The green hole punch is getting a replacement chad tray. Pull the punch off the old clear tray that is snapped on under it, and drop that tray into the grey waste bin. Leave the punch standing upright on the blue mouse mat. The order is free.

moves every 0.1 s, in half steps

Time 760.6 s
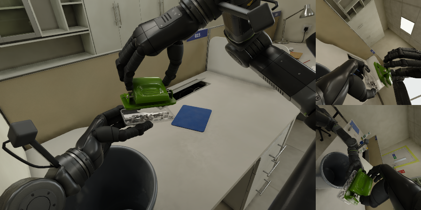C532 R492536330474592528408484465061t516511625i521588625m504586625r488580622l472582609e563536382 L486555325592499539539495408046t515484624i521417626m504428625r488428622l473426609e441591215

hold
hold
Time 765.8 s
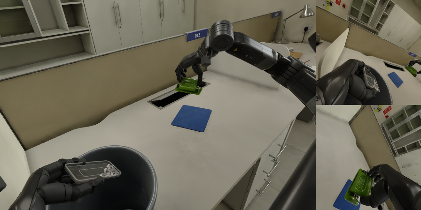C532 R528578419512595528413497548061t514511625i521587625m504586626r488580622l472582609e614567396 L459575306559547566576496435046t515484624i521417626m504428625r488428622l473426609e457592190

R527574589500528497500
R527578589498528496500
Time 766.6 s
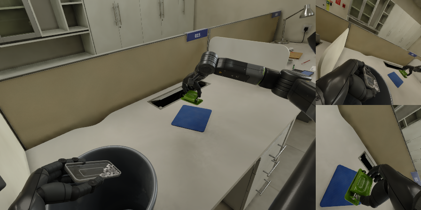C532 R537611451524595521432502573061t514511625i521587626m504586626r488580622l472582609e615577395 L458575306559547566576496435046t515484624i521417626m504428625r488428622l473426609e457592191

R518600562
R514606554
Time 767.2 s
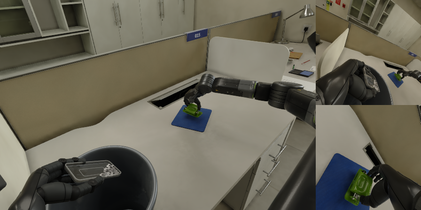C532 R541640465524595521432501573061t515511625i521587626m504586626r488580622l472582609e612587394 L459575306559547566576496435046t515484624i521417626m504428625r488428622l473426609e457592191

R499542504
R500524500
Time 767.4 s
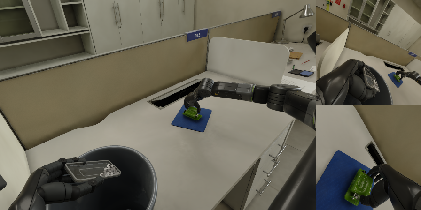C532 R541645465524595521432501573061t515511625i521587626m504586626r488580622l472582609e611589393 L459575306559547566576496435046t515484624i521417626m504428625r488428622l473426609e457592191

R500514497
R501506498t504531494m500490499
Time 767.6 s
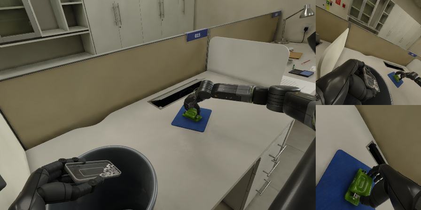C532 R541647465524595521432501573061t515511625i521587626m504586626r488580622l472582609e610590393 L459575306559547566576496435046t515484624i521417626m504428625r488428622l473426609e457592191

R501504498
R500500500
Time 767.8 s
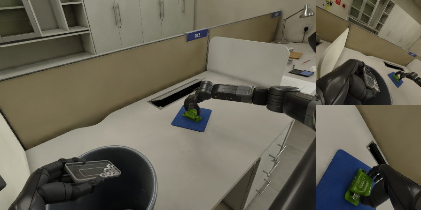C532 R541648465524595522431501573061t516511625i521587625m504586626r488580622l472582609e610590393 L459574306559547566576496435046t515484624i521417626m504428625r488428622l473426609e457592191

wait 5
L500498500
hold
Rt501531494m501491499
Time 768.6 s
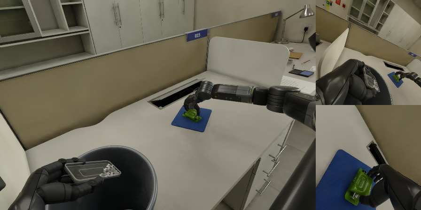C532 R541648465524595522431501573061t516511625i521587625m504586626r488580622l472582609e610590393 L458574306559546566576496435046t515484624i521417626m504428625r488428622l473426609e457591191

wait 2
R500500500t500516498i500489499m500496499 Lt501493500i499507500
Rt501500500i500499500m500499500 Lt500501500i500501500
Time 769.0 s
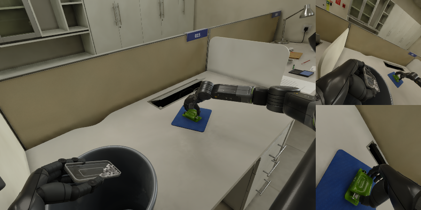C532 R541648465524595522431501573062t516510625i521587625m504586626r488580622l472582609e610590393 L458574306559547566576496435047t515484625i521416626m504428625r488428622l473426609e457591191

Rt500499500i500501500m500501500r500501500l500501500 Li500499500m500499500r500499500l500499500
R501500498t500499500i500502500m500502500r500502500l500502500 Lt500501500i500498500m500498500r500498500l500498500
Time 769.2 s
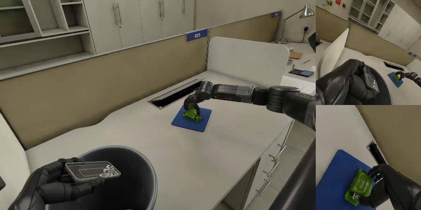C532 R541648465524595522431501573065t516508625i521589625m504587626r488581622l472582609e610590393 L458574306559547566576496435049t515486625i521416626m504427625r488427622l473425609e457591191

Rt500499500i500502500m500503500r500503500l500503500 Lt500501500i500498500m500497500r500497500l500497500
Rt500498500i500503500m500503500r500504500l500504500 Lt500503500i500497500m500496500r500496500l500496500
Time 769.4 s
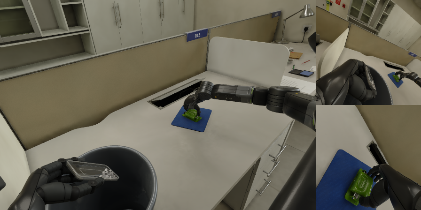C532 R541648465524595521431501573067t516508625i521590625m504589626r488583622l472584609e610590393 L458574306559547566576496435051t515486625i521414626m504425625r488425622l473424609e457591191

Rt500489500i500508500m500508500r500512500l500510498 Lt500509500i500492500m500488501r500487500l500487500
Rt500491500i500508500m500506500r500512500l500510498 Lt500513500i500487500m500483501r500484500l500483498
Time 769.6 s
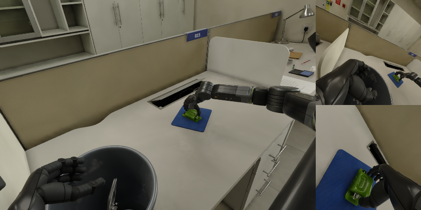C532 R541648465524595521431501573076t516502625i521595625m504593626r488589622l472590608e610590393 L458574306559547566576496435062t515491625i521409626m504419625r488419622l472415610e457591191

Lt500512500m500484501r500483500l500485497
Ri500501500 Li500495500m500490500
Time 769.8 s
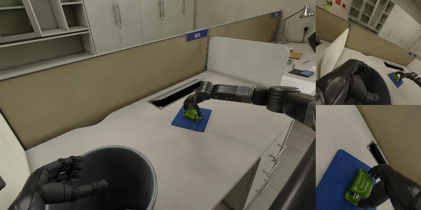C532 R541648465524595521431501573083t516499625i521598625m504595626r488595622l472595607e610590393 L458574306559547566576496435079t515499625i521401626m504408626r488408622l472406608e457591191

Rt499500500i500498500l500501500 Li500501499
Ri500496500 Li500504500
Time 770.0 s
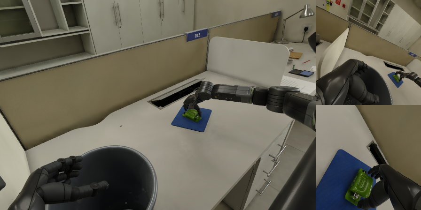C532 R541648465524595521431501573082t515499625i521597625m504595626r488595622l472595607e610590393 L458574306559547566576496435081t515500625i521403626m504406626r488405622l472404607e457591191

hold
Li500502500
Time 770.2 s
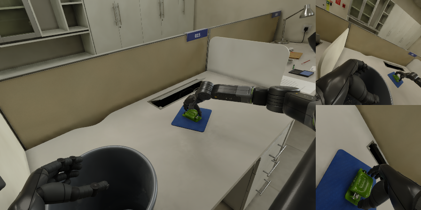C532 R541648465524595521431501573081t515499625i521594625m504595626r488595622l472595607e610590393 L458574306559547566576496435081t515501625i521405626m504406626r488405622l472404607e457591191

R502494501
R502484501
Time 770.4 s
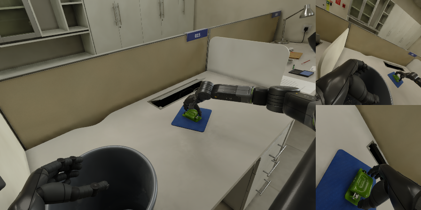C532 R541648465524595521431501573081t515499625i521594625m504595626r488595622l472595607e610590393 L458574306559547566576496435080t515501625i521406626m504406626r488405622l472404607e457591191

R501466498 L501494498
R501446496 L501484498
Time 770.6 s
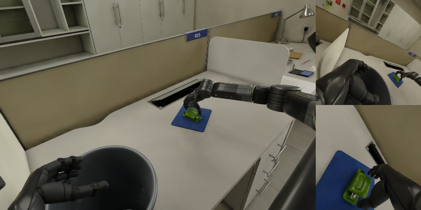C532 R541644465524595521431501573081t515499625i521594625m504595626r488595622l472595607e611589393 L458574306559546566576496435080t515501625i521406626m504406626r488405622l472404607e457591191

R505426491 L504466495
R508408483 L506446492
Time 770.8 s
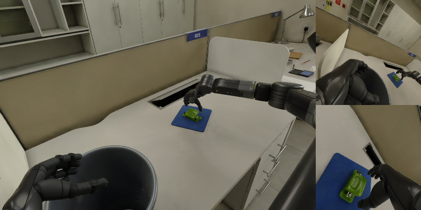C532 R542637464524595522431501573081t515499625i521594625m504595626r488595622l472595607e612587394 L459571306559547566576496435080t515501625i521406626m504406626r488405622l472404607e456590191

R511404476 L512430484
R512414471 L521420476
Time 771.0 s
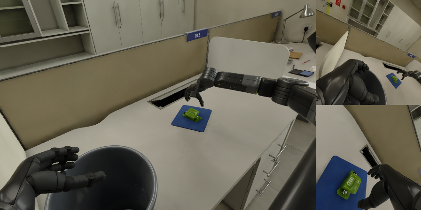C532 R543628462524595522431500573081t515499625i521594625m504595626r488595622l472595607e615583394 L460564304559547566576496435080t515501625i521406626m504406626r488405622l472404607e454587192

R512436474 L527426472
R509458479 L527438472
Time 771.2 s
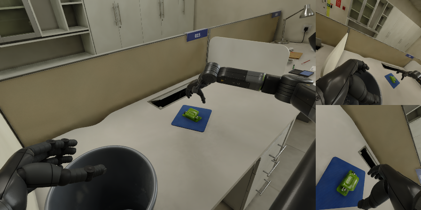C532 R544622460524595522431500573081t515499625i521594625m504595626r488595622l472595607e617581394 L462557302559547566576496435080t515501625i521406626m504406626r488405622l472404607e453585192

R505476487 L523458477
L516472482
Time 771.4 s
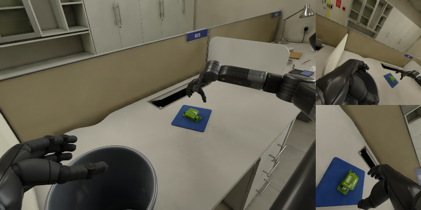C532 R544621458524595522431501573081t515499625i521594625m504595626r488595622l472595607e618580394 L464553300559547566576496435080t515501625i521406626m504406626r488405622l472404607e452583193

L510484490
hold
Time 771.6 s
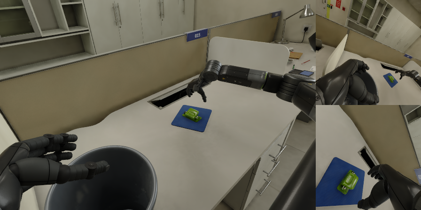C532 R544620458524595522431501573081t515499625i521594625m504595626r488595622l472595607e619580394 L465552299559547566576496435080t515501625i521406626m504406626r488405622l472404607e452583193

hold
hold
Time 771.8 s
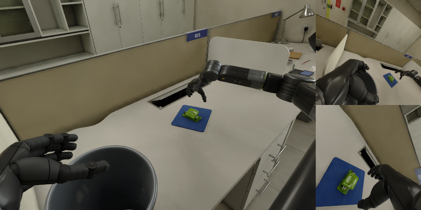C532 R544621458524595521431501573081t515499625i521594625m504595626r488595622l472595607e619580394 L465552299559547566576496435080t515501625i521406626m504406626r488405622l472404607e452583193

hold
hold
